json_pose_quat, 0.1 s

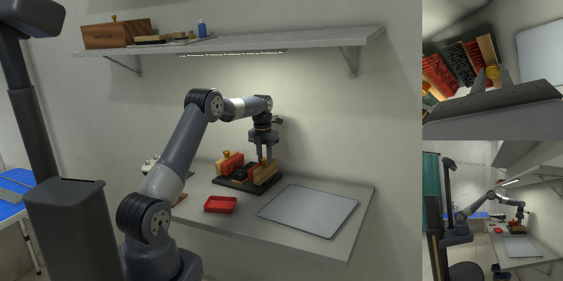R 653 -174 116, 0 0 -100, -31 -95 0, 30. Base. Camera -600 -501 697, 86 37 -35, 36 -93 -11
{"arm": {"position": [0.653, -0.174, 0.116], "rotation": [0.000, -0.988, 0.157, 0.002], "gripper": 0.030}, "base": [0.000, 0.000, 0.000]}

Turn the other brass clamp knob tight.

{"arm": {"position": [0.652, -0.175, 0.115], "rotation": [-0.004, -0.923, 0.384, 0.002], "gripper": 0.000}}
